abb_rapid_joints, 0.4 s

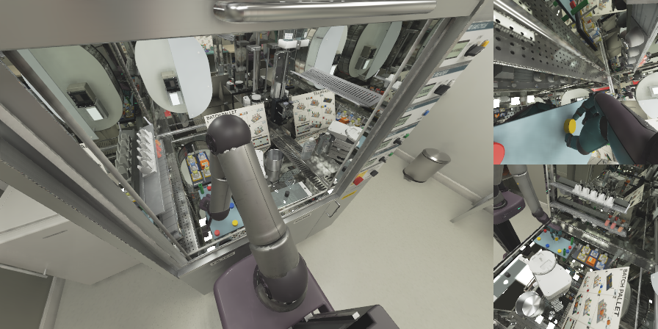R joints -7 45 11 128 14 -37 -52, 475 99 24, 28 -33 -90, 76 64 0, 17, tips 15 23 125, 15 67 126, 6 43 74, -10 40 66, -21 39 60. Torso joints 748. Base. Camera 16 120 785, 63 -29 -72, -42 -91 0
MoveAbsJ [-6.6,44.6,10.8,128.2,13.8,-37.4,-52.1], vmax, fine, tool0;
g_MoveTo 16.7;
Set_thumb [15.1,23.3,124.6];
Set_index [15.1,66.8,126.0];
Set_middle [6.2,43.2,74.1];
Set_ring [-9.7,40.4,65.8];
Set_little [-21.4,38.9,59.7];
Set_torso [747.5];
Set_base [0.0,0.0,0.0];

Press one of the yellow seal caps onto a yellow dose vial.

MoveAbsJ [-6.4,45.2,10.8,128.1,13.2,-37.9,-52.0], vmax, fine, tool0;
g_MoveTo 0.0;
Set_thumb [15.4,32.1,122.8];
Set_index [16.4,55.1,123.0];
Set_middle [6.2,43.3,73.2];
Set_ring [-9.7,40.5,65.2];
Set_little [-21.4,38.9,58.7];
Set_base [-0.1,-0.2,0.0];
